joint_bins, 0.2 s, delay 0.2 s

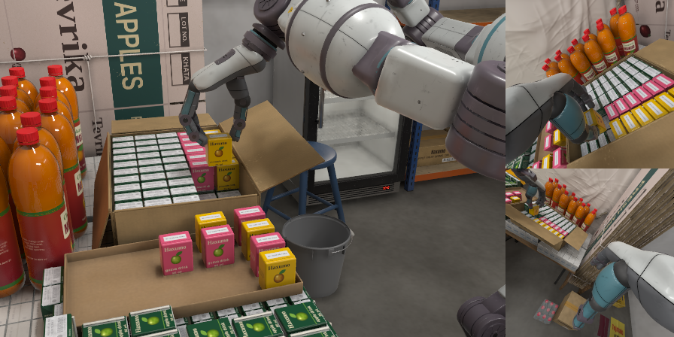R joints -25 79 106 119 96 -98 19, 452 -559 427, 0 0 -100, 100 0 0, 119, tips 21 -14 152, 30 130 154, 6 130 155. L joints 132 15 -83 91 60 -88 74, 813 -140 278, 3 0 -100, -100 2 -3, 42, tips 21 -23 153, 33 -86 154, 9 -86 155. Torso joints 316. Base. Camera 992 775 622, -24 -88 -41, -96 26 0

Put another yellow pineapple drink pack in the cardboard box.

129 128 129 128 128 127 128 255 128 128 128 128 128 128 128 128 128 124 129 124 130 126 132 132 58 128 128 128 128 128 128 128 128 128 127 128 128 128
